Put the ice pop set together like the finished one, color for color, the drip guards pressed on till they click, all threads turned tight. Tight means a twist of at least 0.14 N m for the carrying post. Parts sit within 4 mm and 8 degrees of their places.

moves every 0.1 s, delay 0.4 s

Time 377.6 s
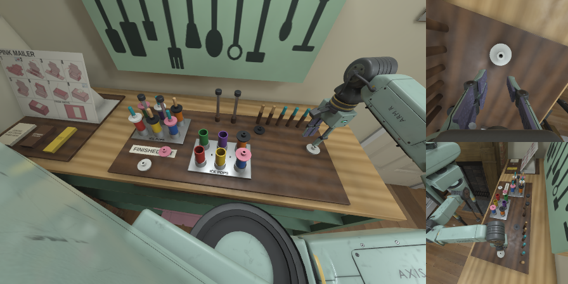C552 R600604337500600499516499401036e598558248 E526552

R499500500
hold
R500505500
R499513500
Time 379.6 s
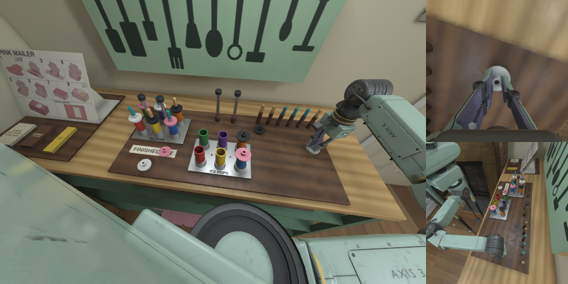C552 R607615337500600500516500401015e599563247 E526552

R448480503500485501500e493473505
R446482503500485501500
R445485502499485501500
R445485502499485501500
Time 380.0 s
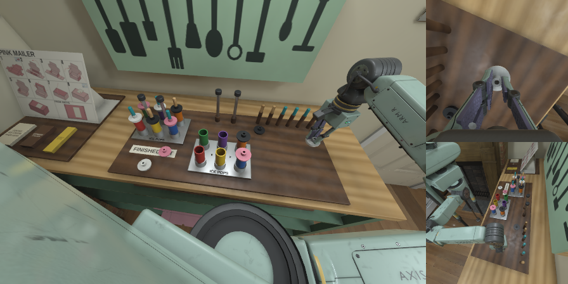C552 R598601337501600500525500403015e598556248 E526552

R447485503498485503500
R448484504497485505500
R447485504496485506500
R448485504496486505500
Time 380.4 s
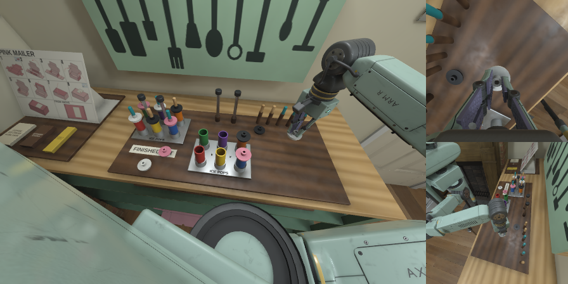C552 R576593338501600500545500411015e595547251 E526552

R446484504496485505500
R446484505496485505500e486490536
R447487505495485505500
R448490504495485504500
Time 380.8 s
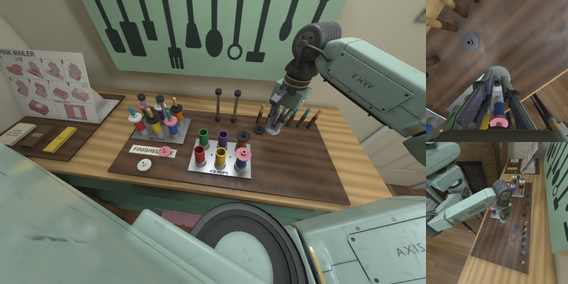C552 R554587339496600496563499422015e593544262 E526552

R454499504495487504500
R462509503495490504500
R476516503495494504500
R490517502496497503500
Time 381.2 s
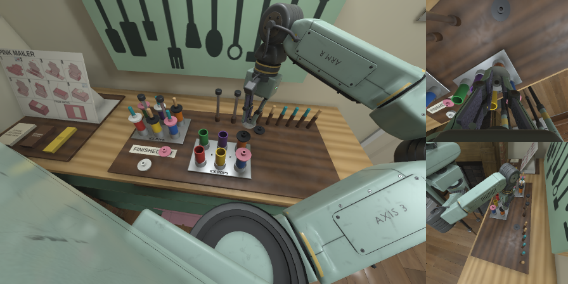C552 R531581341492599488579499438015e587541277 E526552

R498511501
R500504500499500501500
hold
hold
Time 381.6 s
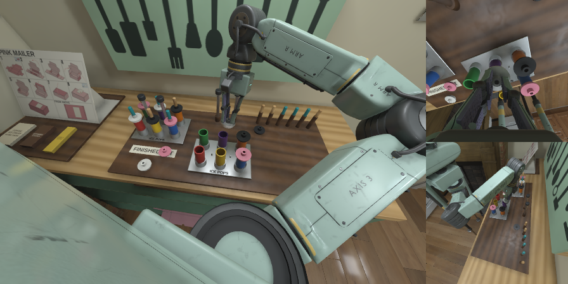C552 R515583343489597479587499451015e582542290 E526552

R498504496
R496507491e503499495
R496507489
R496506491
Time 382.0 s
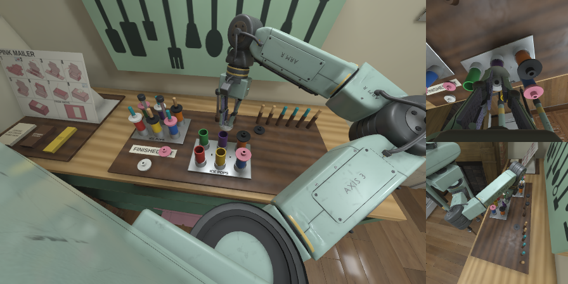C552 R514586343487596477587500452015e582545292 E526552

R497505495
R499504498500500500500
R499503498501500500500
R499503498502500499500
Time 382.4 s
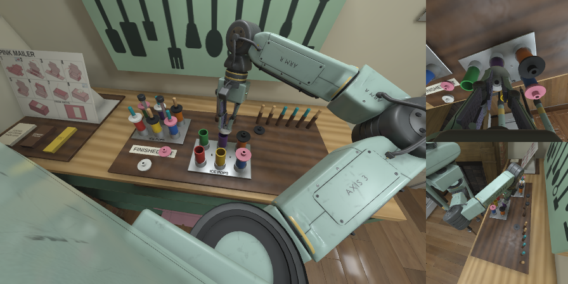C552 R513588340488597477587500452015e583545290 E526552

R498502497504500498500
R498502497507500496500
R498502496510500495500
R498502497511500494500
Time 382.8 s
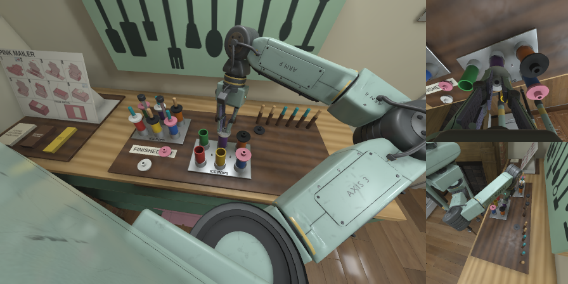C552 R512590338488597477587500452015e583545289 E526552

R499504497511500494500
R499505498509500495500
R500504499505500497500
hold
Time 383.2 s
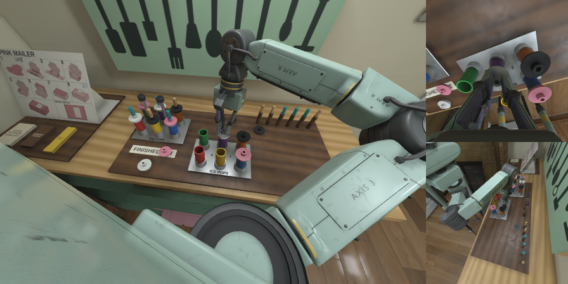C552 R512591337493599487587500452015e584543287 E526552

hold
R500503500500500500500
R500504500
R500507500
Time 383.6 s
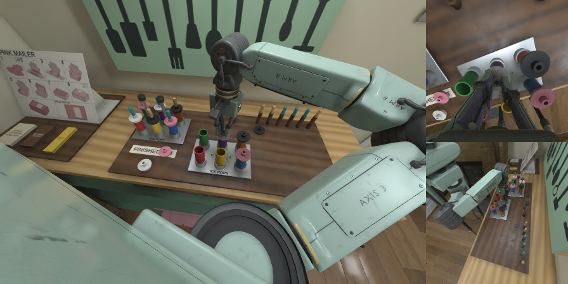C552 R511592336500600500587500451015e584540284 E526552

R500511500
R501515500
R501517500
hold
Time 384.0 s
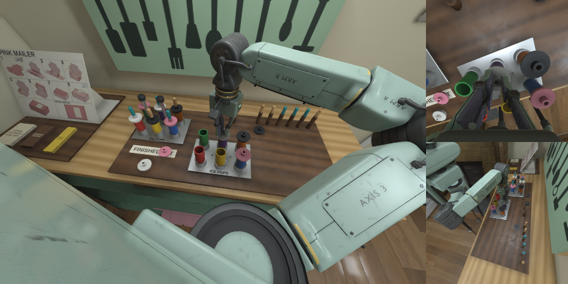C552 R511592336500600500587500451015e584540284 E526552

hold
R500511500
R500505500
R500504500
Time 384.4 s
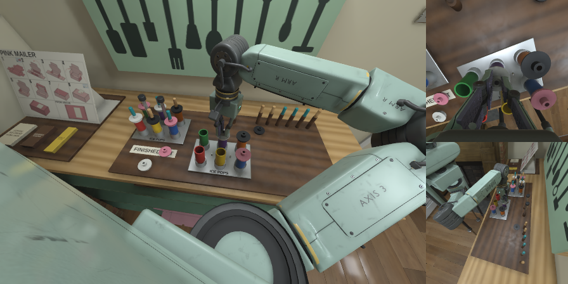C552 R511593337500600501587501451015e585541284 E526552

hold
hold
R500504500499500500515
hold
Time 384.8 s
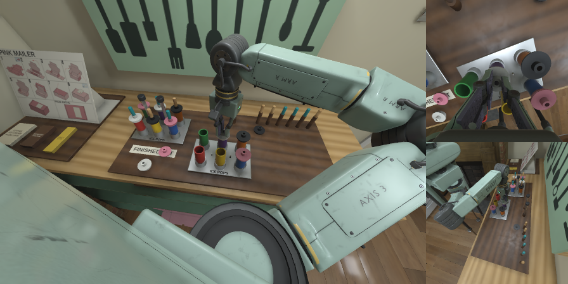C552 R511592337500600501587500451015e584540284 E526552

hold
hold
hold
hold
R501499500
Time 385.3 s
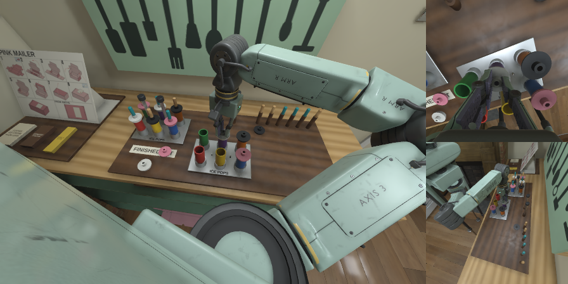C552 R511593337500600500587500451020e584540284 E526552

R501492501
R503484505500500500506
R507478511
R513483520e496494502
